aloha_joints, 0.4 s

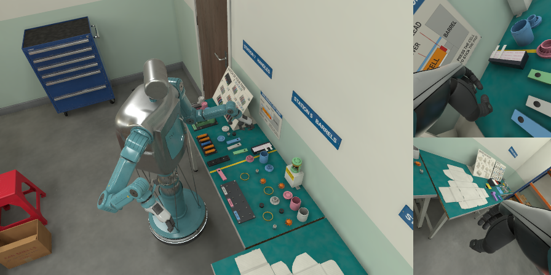R joints -22 50 63 132 59 -101 23, 288 -521 330, 1 0 -100, 91 -42 1, 38, tips 15 20 125, 21 73 125, 4 73 125. L joints 7 13 13 105 7 -75 1, 456 386 86, -2 7 -100, -98 -21 1, 8, tips 18 -31 106, 18 -63 108, 7 -44 74. Torso joints 398. Base. Camera 740 -1075 1536, -26 65 -71, 95 30 -7
[0.129, 0.220, 0.235, 1.834, 0.131, -1.303, 0.009, 0.08, 0.018, -0.031, 0.106, 0.018, -0.063, 0.108, 0.007, -0.044, 0.074, -0.376, 0.868, 1.096, 2.307, 1.025, -1.763, 0.397, 0.40, 0.015, 0.020, 0.125, 0.021, 0.073, 0.125, 0.004, 0.073, 0.125, 0.398, 0.000, 0.000, 0.000]

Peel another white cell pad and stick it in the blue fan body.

[0.412, 0.212, -0.031, 1.497, -0.105, -1.276, 0.487, 0.08, 0.018, -0.031, 0.106, 0.018, -0.063, 0.107, 0.007, -0.044, 0.074, -0.375, 0.868, 1.097, 2.308, 1.026, -1.764, 0.398, 0.40, 0.015, 0.020, 0.125, 0.021, 0.073, 0.125, 0.004, 0.074, 0.125, 0.397, 0.000, 0.000, 0.000]
